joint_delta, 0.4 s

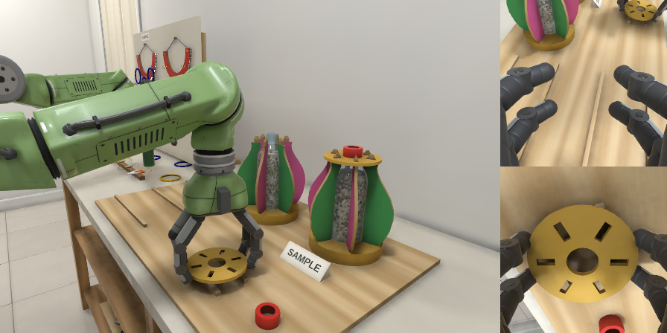R joints 12 -26 52 77 134 129 148, 413 -269 787, 0 0 -100, 90 -44 0, 82, tips 19 -50 147, 18 48 147, -18 49 147, -18 -51 147. L joints 14 8 47 38 106 -128 43, 566 95 917, 3 -87 -50, -100 -3 0, 49, tips 18 33 146, 18 -32 146, -18 -32 146, -18 32 146. Torso joints 706. Base. Camera 117 -607 1066, 71 65 -27, 67 -74 1

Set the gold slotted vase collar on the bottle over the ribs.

R486486643456380666369485t500514500i500478499m500479499r500523499 L500501499499500500500501t500500500i500500500m500500500r500500500 B500500500
